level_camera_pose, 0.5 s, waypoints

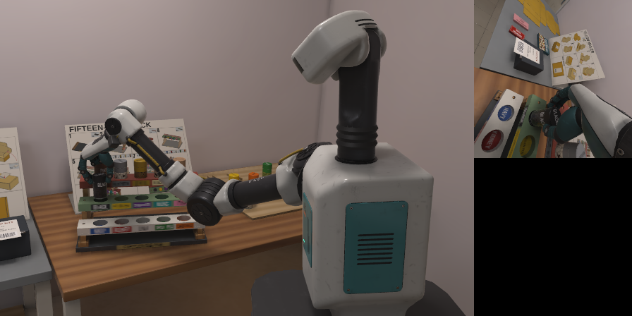R -374 434 1216, 2 97 25, -100 1 3, 32, tips 15 21 124, 24 67 125, 6 69 125, -10 42 56, -22 42 51. Base. Camera 612, 1 28 96, 100 -4 0
R407608554502597525400501503032t500500500i500500500m500500500r500500500l500500500 B500500500

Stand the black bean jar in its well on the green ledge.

R407610554502597525400501504017t501518496i499490498m501494498l501500500
